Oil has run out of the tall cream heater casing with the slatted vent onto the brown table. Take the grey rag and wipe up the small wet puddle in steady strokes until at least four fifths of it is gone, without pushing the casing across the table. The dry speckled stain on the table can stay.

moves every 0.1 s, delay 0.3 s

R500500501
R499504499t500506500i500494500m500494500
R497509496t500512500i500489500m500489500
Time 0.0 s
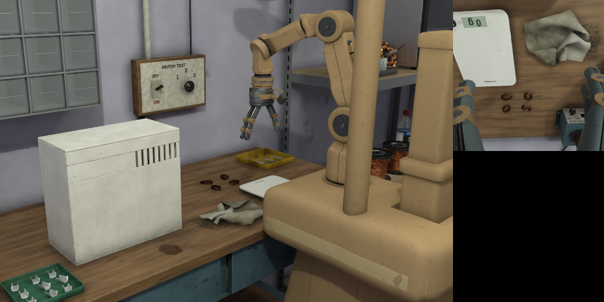C517 R524588588500600500425500434106t500437622i510562623m490562623e564516555

R493518491t500511500i500489500m500489500
R488528486t500510499i500490499m500490499
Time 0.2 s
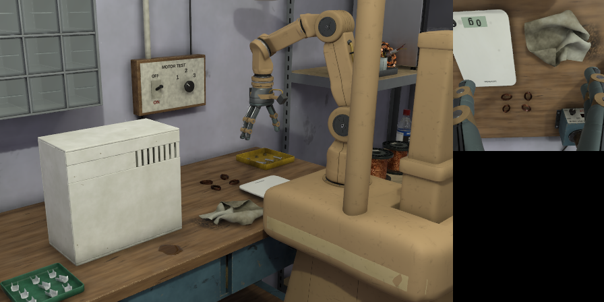C517 R524588588500600500425500434106t500437622i510562623m490562623e564516555

R485535482t500507499i500490499m500490499
R484538480t500506500i500496500m500496500
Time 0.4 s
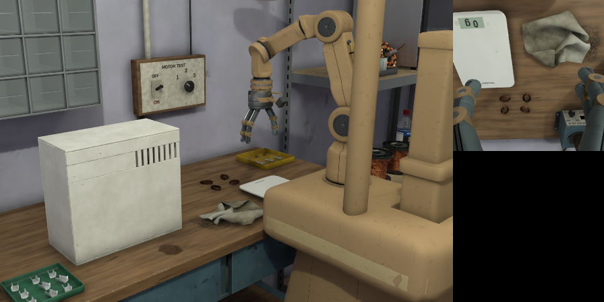C517 R523591586500600500425500434095t500445623i510554624m490554624e563516555

R484538479t500505500i500495500m500495500
R485536480t500499501i500496500m500496500
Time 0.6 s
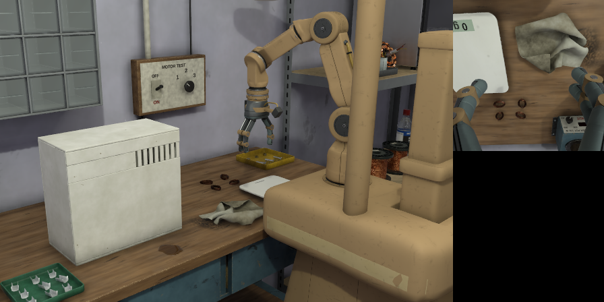C517 R520598582501600501425501434083t500451622i510548623m490548623e560517556

R488529484t500510501i500486500m500486500
R492520490t500501500i500499500m500499500
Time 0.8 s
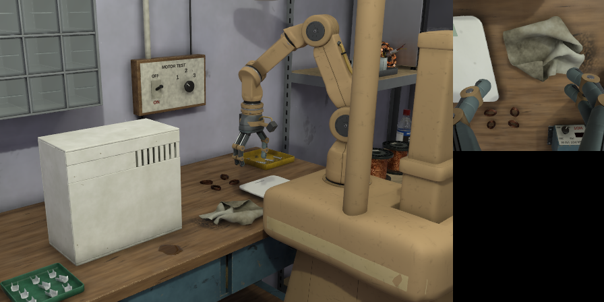C517 R516606578501600501425501434077t500454622i510545623m490545623e556518556

R496511495t500506499i500497500m500497500
R499504499t500498499i500505500m500505500
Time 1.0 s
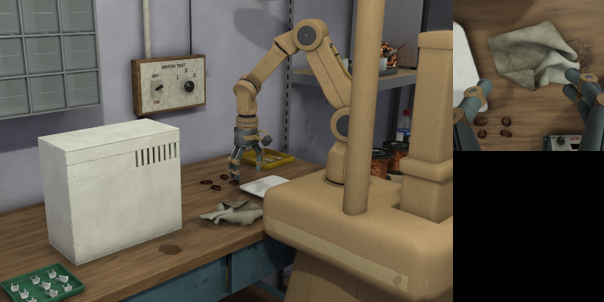C517 R514612574501600501425501434074t500455623i510543623m490543623e550521557

hold
hold
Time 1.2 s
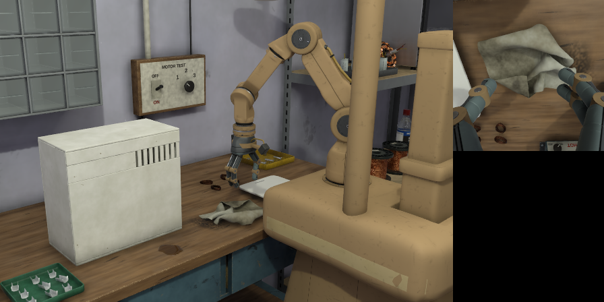C517 R512617571501600501425501434063t500459623i510537623m490537623e547523557

hold
hold
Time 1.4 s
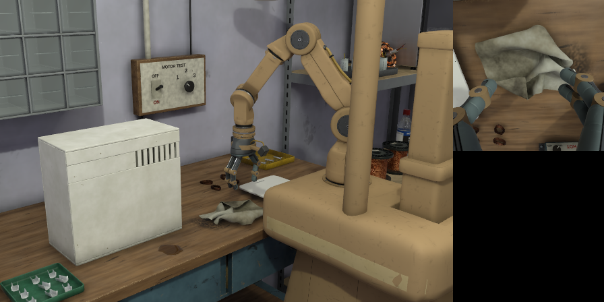C517 R511618571500600500425501434066t500459622i510539623m490539623e546523557

hold
R500500502
